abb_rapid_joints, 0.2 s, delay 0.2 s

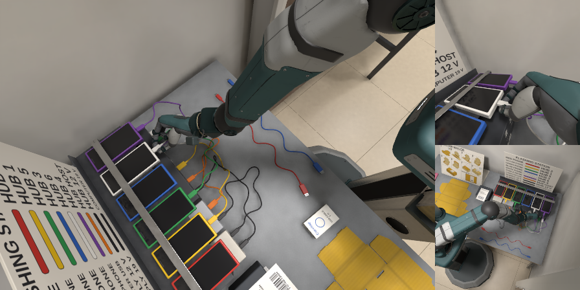R joints -47 69 91 -38 64, 502 527 124, -2 77 -64, 100 2 -1, 0, tips 14 37 123, 16 59 125, 7 45 63. Torso joints 814. Base. Camera 231 500 719, 27 -16 -95, -64 -77 -5
MoveAbsJ [-47.0,68.6,91.0,-38.5,63.5], vmax, fine, tool0;
g_MoveTo 0.0;
Set_thumb [14.2,37.3,123.4];
Set_index [15.7,58.5,125.0];
Set_middle [6.7,45.2,62.8];
Set_torso [814.5];
Set_base [0.0,0.0,0.0];

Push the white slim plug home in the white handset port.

MoveAbsJ [-47.0,68.7,91.0,-38.8,63.4], vmax, fine, tool0;
Set_thumb [20.4,59.3,114.4];
Set_index [20.3,33.6,114.1];
Set_middle [6.6,45.3,62.9];
